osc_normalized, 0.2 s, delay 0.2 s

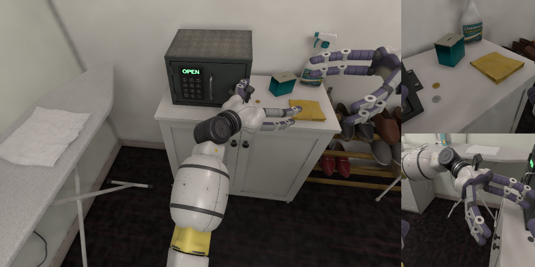R 605 -508 1079, 48 83 -27, 87 -49 3, 202, tips 29 -117 235, 29 116 235, -29 116 235, -29 -116 235. L 790 -450 936, 16 -96 -24, -99 -15 -6, 202, tips 29 117 234, 29 -117 234, -29 -117 235, -29 117 235. Camera 401 138 1484, 56 -38 -74, -59 -80 -4

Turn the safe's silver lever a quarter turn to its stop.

[0.000, -0.001, 0.000, 0.000, 0.000, 0.000, -1.00, 0.000, 0.000, 0.000, 0.000, 0.000, 0.000, 0.000, 0.000, 0.000, 0.000, 0.000, 0.000, 0.044, 0.044, -0.065, 0.000, 0.000, 0.000, -1.00, 0.000, 0.000, 0.000, 0.000, 0.000, 0.000, 0.000, 0.000, 0.000, 0.000, 0.000, 0.000]
